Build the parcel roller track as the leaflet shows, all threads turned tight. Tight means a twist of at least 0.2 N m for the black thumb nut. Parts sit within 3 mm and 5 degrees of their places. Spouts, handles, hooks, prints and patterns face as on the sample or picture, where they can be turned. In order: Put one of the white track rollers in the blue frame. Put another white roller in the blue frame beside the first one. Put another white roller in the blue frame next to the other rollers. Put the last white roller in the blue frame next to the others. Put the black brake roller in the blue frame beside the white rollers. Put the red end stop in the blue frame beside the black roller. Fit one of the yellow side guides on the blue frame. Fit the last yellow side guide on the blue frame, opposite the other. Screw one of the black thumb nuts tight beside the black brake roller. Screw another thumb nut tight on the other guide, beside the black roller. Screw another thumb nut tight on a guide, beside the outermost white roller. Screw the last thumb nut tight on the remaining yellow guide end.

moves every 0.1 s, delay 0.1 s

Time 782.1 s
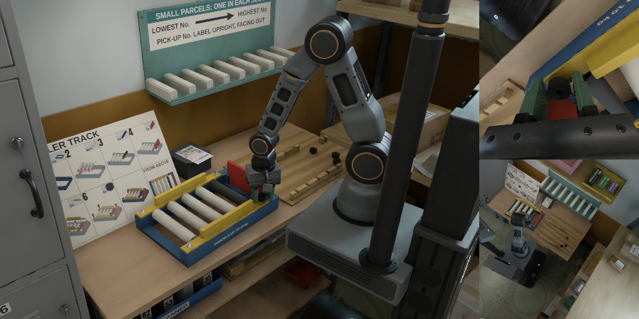C531 R518697524499600501407500464036e552571507

R500500500500475500500
R500500501500488500500
R500500501500496500493
R500500500
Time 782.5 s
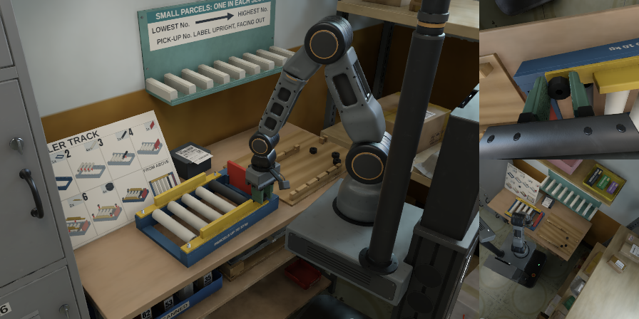C531 R518697524500600500429500429029e552571507

R500500500500501500493
hold
R500500500500500500500
hold
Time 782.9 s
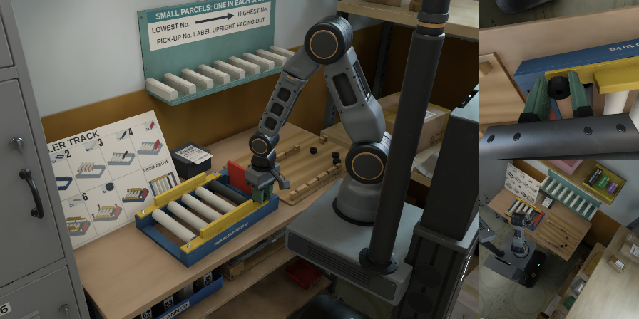C531 R518697524500600501429500429028e552571507

hold
R500500500500522500500
R500500500500544500500
R500500500500555500500
R500500500500555500500
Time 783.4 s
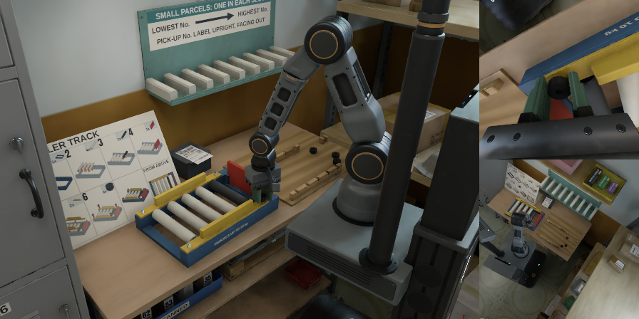C531 R518697524500600501407500462028e552571507

R500500500500555500500
R500500500500556500500
R500500500500556500500
R500500500500555500500
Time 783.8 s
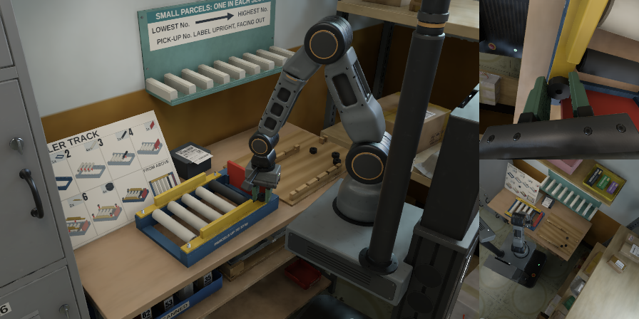C531 R518697524500600501409500540028e552571507

R500500500500555500500
R500500500500556501500
R500500500500556501500
R499500500500556500500
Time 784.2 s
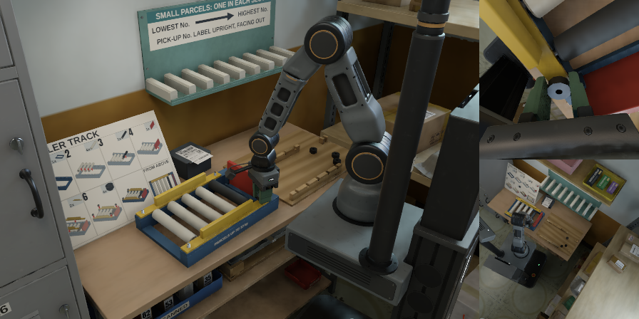C531 R518697524500600500465500594028e552571508

R499500500500556500500
R499500500500555501500
R499500500500555500500
R499500500500555500500
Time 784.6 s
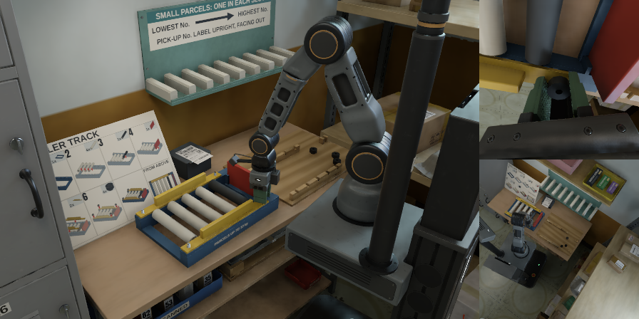C531 R518697524500600500543500590028e552571508

R500500500500556500500
R500500500500556500500
R500500500500555500500
R500500500500555500500
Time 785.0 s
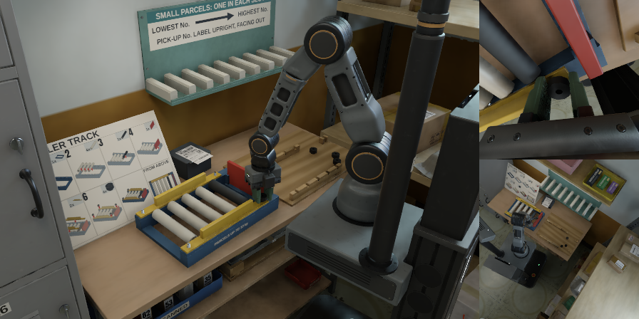C531 R518697524500600500595500532028e552571508

R500500500500556500500
R500500500500556500500
R500500500500555500500
R500500500500555500500
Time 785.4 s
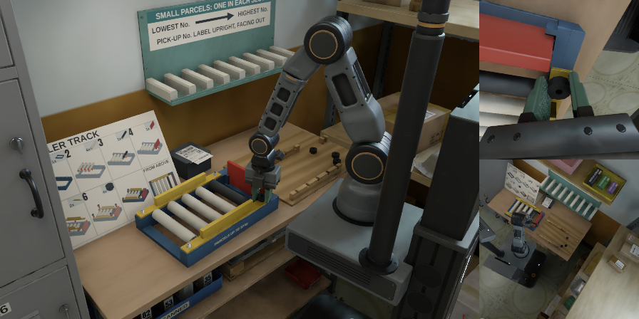C531 R518697524500600500589500455028e552571508

R500500500500555500500
R500500500500556500500
R500500500500556500500
R500500500500553500510
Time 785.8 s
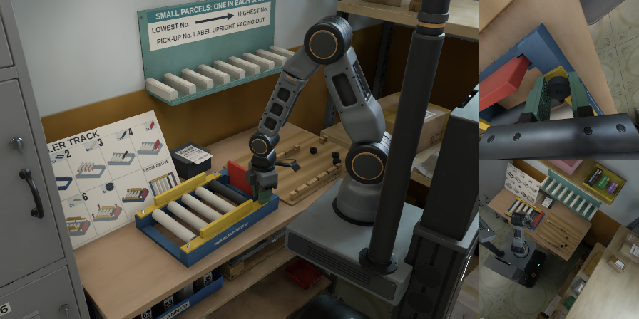C531 R518698524499600500530500405028e552571508

R500500500500540500508
R500500500500525500500
R500500500500512500500
hold
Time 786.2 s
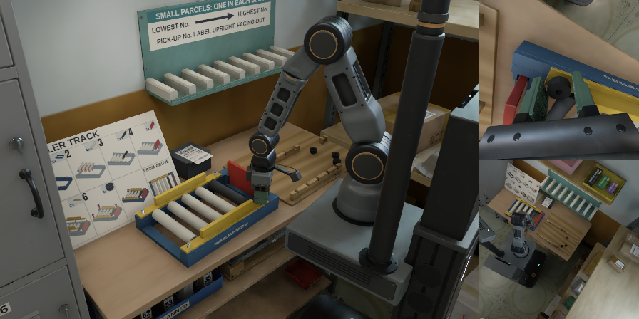C531 R518698524499600500480500402036e552571508

hold
hold
hold
R500500500500478500500
R500500500500455500500
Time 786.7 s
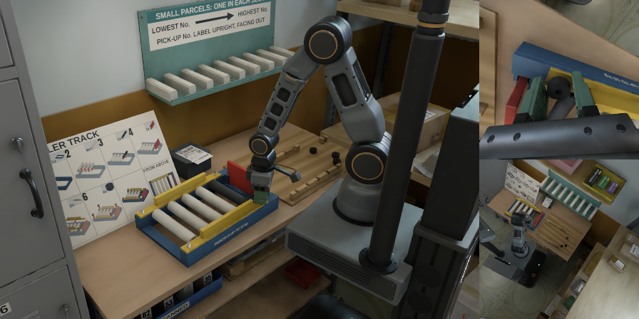C531 R518698524499600500481500402036e552571508

R500500500500444500500
R500500500500444500500
R500500500500444500500
R500500500500444500500
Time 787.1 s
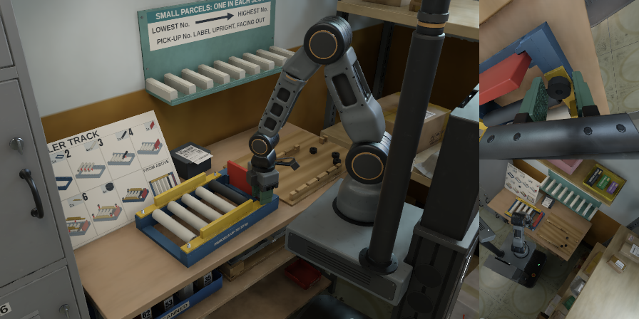C531 R518698524499600500556501417036e552571508

R500499500500444500500
R500499500500444500500
R500500500500444500500
R500500500500444500500
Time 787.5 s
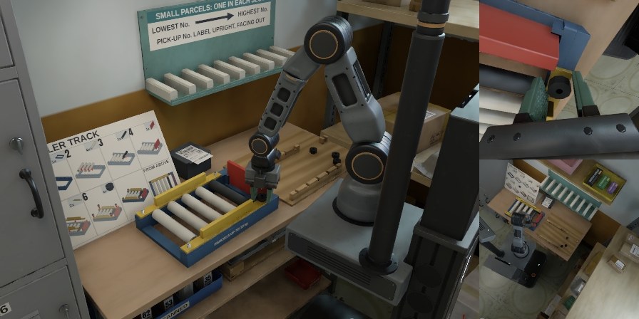C531 R518697524500600500599500483036e552571508

R500500501500444500500
R500500501500444500500
R500500500500444500500
R500500500500444500500
